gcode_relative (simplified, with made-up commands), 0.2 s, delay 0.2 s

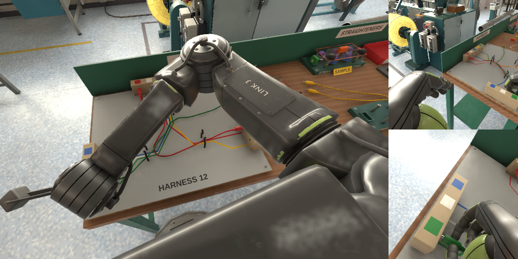R 295 128 32, -10 18 -98, 99 -10 -12, 0, tips 18 36 106, 19 57 108, 7 45 63, -10 43 56, -22 42 51. L 394 457 258, -34 -51 -79, -77 64 -8, 96, tips 15 12 123, 21 -106 124, 4 -106 125, -13 -107 122, -28 -104 102. Base. Head -23 57. Camera 87 -24 487, 51 -22 -84, -39 -92 0

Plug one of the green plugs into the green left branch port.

T1 G91 G1 X0.6 Y7.1 Z-0.1 A0.0 B0.0 C-3.2 S0.0
M100 (base) 0.0 -0.2 0.0
